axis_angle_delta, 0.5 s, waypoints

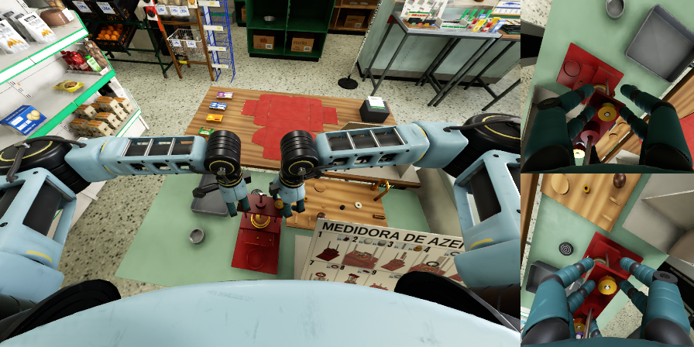R 334 -79 253, 0 0 -100, -94 -34 0, 34, tips 18 -26 131, 19 25 130, -19 26 131, -19 -26 131. L 340 64 253, 0 0 -100, 94 34 0, 34, tips 19 25 131, 19 -25 131, -19 -26 131, -19 26 131. Base. Camera 124 -2 730, 55 -1 -84, -2 -100 0

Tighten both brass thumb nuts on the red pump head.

right position: 1.0 0.8 0.0; rotation: 0.01 0.00 1.00 37.9; gripper: 3.4; thumb: 0.0 0.0 0.0; index: 0.0 0.0 0.0; middle: 0.0 0.0 0.0; ring: 0.0 0.0 0.0
left position: -0.9 -0.7 0.1; rotation: 0.00 0.01 1.00 38.0; gripper: 3.5; thumb: 0.0 0.0 0.0; index: 0.0 0.0 0.0; middle: 0.0 0.0 0.0; ring: 0.0 0.0 0.0
base: 0.0 0.0 0.0
